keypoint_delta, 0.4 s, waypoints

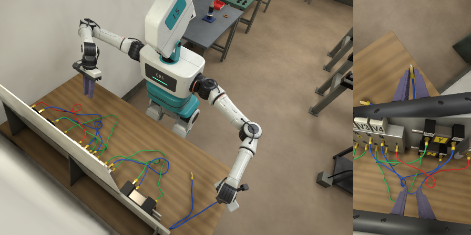R -411 854 719, -20 94 -29, -83 0 56, 26. L 344 1021 226, 28 95 14, 46 0 -89, 15. Base. Camera 1095, 8 82 57, 100 -9 0

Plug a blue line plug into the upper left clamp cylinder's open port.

R500500500 L442452521495500477527500455 B500500500
